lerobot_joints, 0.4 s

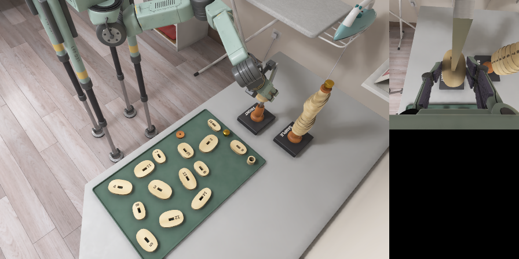R joints -59 104 94 88 112 104 -116, 776 299 194, 3 64 -77, 100 1 5, 53. Torso joints 607. Base. Camera 1085 -377 937, -40 40 -83, 67 74 4
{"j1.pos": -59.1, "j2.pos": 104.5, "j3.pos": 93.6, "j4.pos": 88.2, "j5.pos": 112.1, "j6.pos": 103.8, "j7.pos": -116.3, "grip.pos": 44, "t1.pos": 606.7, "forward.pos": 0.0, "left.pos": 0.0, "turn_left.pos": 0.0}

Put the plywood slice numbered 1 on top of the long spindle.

{"j1.pos": -58.9, "j2.pos": 99.5, "j3.pos": 98.0, "j4.pos": 89.7, "j5.pos": 115.9, "j6.pos": 100.4, "j7.pos": -120.2, "grip.pos": 38, "t1.pos": 606.8, "forward.pos": -0.1, "left.pos": 0.0, "turn_left.pos": 0.0}
